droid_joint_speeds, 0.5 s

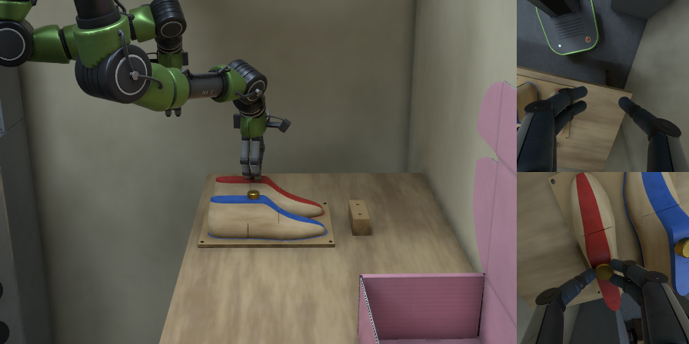R joints -27 5 78 22 -48 143, 486 17 111, 1 0 -100, -60 -80 0, 18, tips 0 -18 145, 12 18 147, -12 16 146. L joints -11 -17 120 -40 -96 -102, 362 237 225, -1 -1 -100, 28 96 -1, 44, tips 0 31 146, 12 -30 146, -12 -30 147. Torso joints 841. Base. Camera -95 -1433 669, 35 87 -34, 92 -38 -2

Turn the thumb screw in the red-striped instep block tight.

[0.00, 0.00, 0.00, 0.00, 0.00, 0.00, 0.70, 0.000, -0.023, 0.001, 0.000, 0.022, 0.001, 0.000, 0.028, 0.001, 0.00, 0.00, 0.00, 0.00, 0.00, 0.00, 0.65, 0.000, 0.000, 0.000, 0.000, 0.000, 0.000, 0.000, 0.000, 0.000, 0.000, 0.000, 0.000, 0.000]
